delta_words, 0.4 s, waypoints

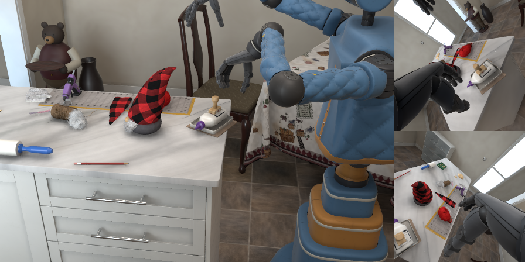R 33 444 1630, 0 100 0, -99 0 13, 96, tips 17 -13 122, 29 106 124, 6 107 125, -18 107 121. L 131 596 1412, -13 98 -17, 83 1 -56, 48, tips 17 -14 124, 26 -79 125, 6 -79 125, -15 -79 121. Camera 1715, 0 48 88, 100 -1 0

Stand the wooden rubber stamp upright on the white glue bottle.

done
